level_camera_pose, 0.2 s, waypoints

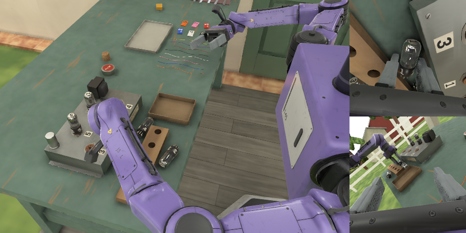R 101 573 919, -71 7 -70, -62 41 67, 94. L -145 673 506, 4 97 25, -63 -17 76, 35. Camera 697, 0 72 69, 100 0 0
R525643480429507430438541567094 L464668377504597525437483576035

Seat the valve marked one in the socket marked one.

L464669377504597525437483576035
